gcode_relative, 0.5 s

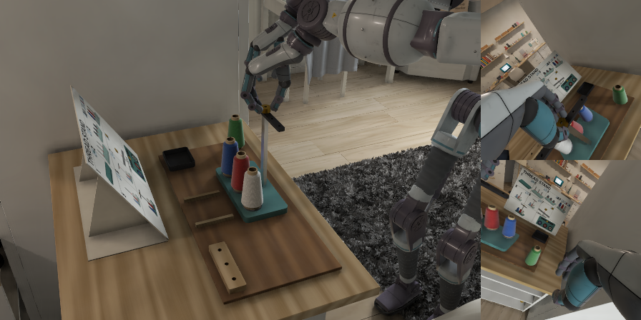R 435 -483 201, 1 0 -100, 92 -39 1, 31, tips 22 32 153, 33 84 155, 9 84 154. L 660 -201 271, 1 1 -100, -79 62 0, 18, tips 22 -38 153, 33 -78 155, 9 -76 154. Camera 1340 646 807, -49 -68 -54, -81 58 0

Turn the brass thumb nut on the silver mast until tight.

T1 G91 G1 X0.0 Y0.0 Z0.0 A0.0 B0.0 C0.0 S31.4
T2 G91 G1 X0.4 Y0.5 Z-0.9 A0.1 B-0.2 C-36.0 S3.5
